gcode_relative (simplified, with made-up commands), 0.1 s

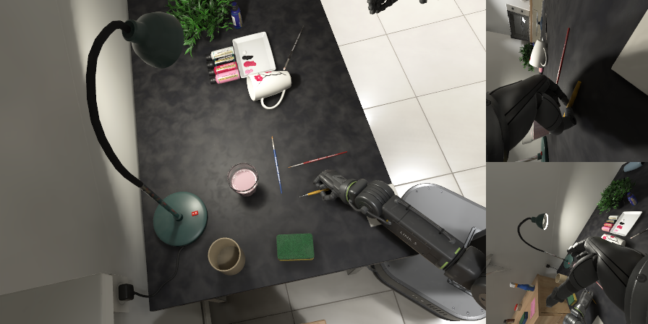R 477 -70 1176, -12 99 -1, 93 11 -35, 81, tips 13 -10 103, 18 89 104, 3 90 105, -11 90 102, -24 88 86. L 462 218 751, 41 42 -81, -75 66 -4, 0, tips 14 -28 90, 16 -45 91, 5 -37 57, -8 -33 51, -18 -33 47. Camera 341 535 1735, 33 -26 -91, -82 -56 -14

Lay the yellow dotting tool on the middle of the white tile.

T2 G91 G1 X0.1 Y0.0 Z0.9 A0.0 B0.0 C0.0 S0.0
T2 M100 (thumb) 0.2 -0.9 -0.3
T2 M100 (middle) 0.0 0.0 -1.5
T2 M100 (ring) 0.1 -0.9 -1.7
T2 M100 (little) -0.9 0.0 -1.0
